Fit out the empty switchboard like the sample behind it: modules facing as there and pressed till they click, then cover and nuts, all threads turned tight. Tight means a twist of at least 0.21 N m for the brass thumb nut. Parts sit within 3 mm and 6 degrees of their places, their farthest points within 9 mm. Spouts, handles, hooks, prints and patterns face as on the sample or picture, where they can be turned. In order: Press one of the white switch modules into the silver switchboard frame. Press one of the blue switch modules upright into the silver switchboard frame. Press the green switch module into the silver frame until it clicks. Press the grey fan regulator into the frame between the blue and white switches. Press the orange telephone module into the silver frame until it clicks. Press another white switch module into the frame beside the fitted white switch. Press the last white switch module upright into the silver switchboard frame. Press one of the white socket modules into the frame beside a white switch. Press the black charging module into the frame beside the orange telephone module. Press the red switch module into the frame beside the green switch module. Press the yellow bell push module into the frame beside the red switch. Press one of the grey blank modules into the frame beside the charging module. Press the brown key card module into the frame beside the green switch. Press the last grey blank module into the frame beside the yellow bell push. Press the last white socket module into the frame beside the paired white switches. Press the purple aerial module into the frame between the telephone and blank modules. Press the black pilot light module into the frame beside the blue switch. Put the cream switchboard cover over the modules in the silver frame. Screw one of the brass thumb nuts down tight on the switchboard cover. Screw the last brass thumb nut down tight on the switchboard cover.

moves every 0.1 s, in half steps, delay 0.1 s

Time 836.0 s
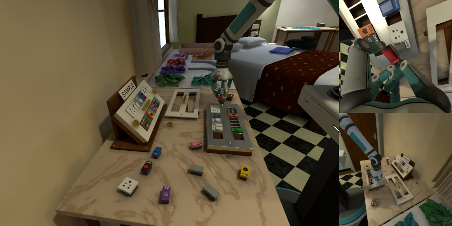C530 R561600461503599486481514597037t500452647i480507590m509513647r491512647l514504617e608467418

R505504396500422500500
R508506394498422499500
R507508396498424499500
R507508398498424499500
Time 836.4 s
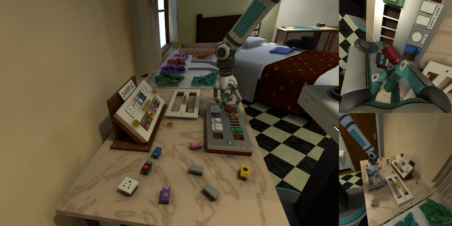C530 R563602438510599491429514569037t500452647i480507590m509513647r491512647l514504617e608461406

R508508403498428499500
R507508413500436500500
R505506437500454500500
R504504464498472499500
